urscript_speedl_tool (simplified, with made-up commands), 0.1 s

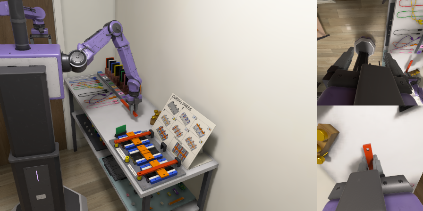R -91 864 1474, 0 100 0, -86 0 -51, 19. L -719 549 1673, 0 100 0, 95 0 32, 94. Base. Camera 923, 4 48 88, 100 -9 0

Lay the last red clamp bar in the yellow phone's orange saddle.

right: speedl(in_tool([0.232, 0.090, -0.026, 0.02, 0.01, 1.00]), a=5)
right: rq_move(254)
left: speedl(in_tool([0.000, 0.000, 0.000, 0.00, 0.00, 0.00]), a=5)
left: rq_move(0)
set_base([0.000, 0.000, 0.00])
